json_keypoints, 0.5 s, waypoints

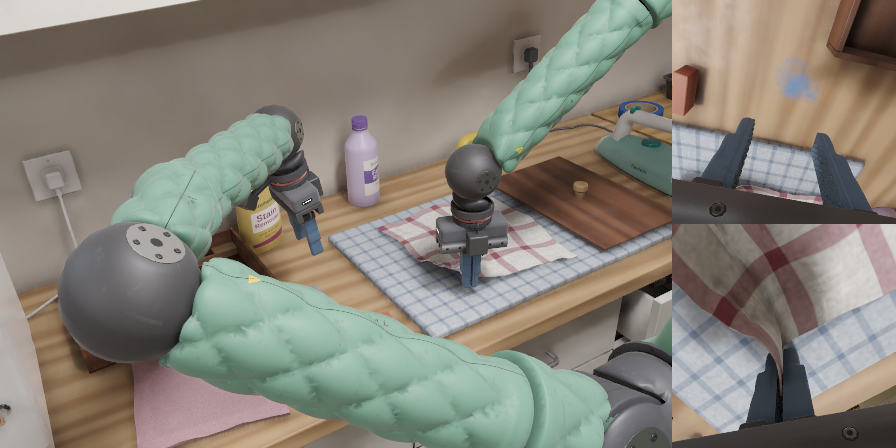R 478 112 43, 0 0 -100, -39 -92 0, 2. L 625 345 133, 0 -17 -99, 100 0 0, 50. Base. Camera -259 714 723, 78 -37 -51, -47 -88 -7
{"right": {"points": [478.1, 112.0, 163.0, 482.0, 122.1, 43.0, 473.4, 101.8, 43.0]}, "left": {"points": [625.2, 365.4, 250.9, 660.2, 344.9, 132.6, 590.2, 344.9, 132.6]}, "base": [0.0, 0.0, 0.000]}

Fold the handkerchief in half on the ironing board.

{"right": {"points": [471.2, 109.9, 188.0, 482.8, 138.0, 68.0, 459.1, 81.8, 68.0]}, "left": {"points": [624.9, 365.9, 250.4, 660.1, 345.4, 132.1, 589.8, 345.3, 132.1]}, "base": [0.0, -0.4, -0.001]}
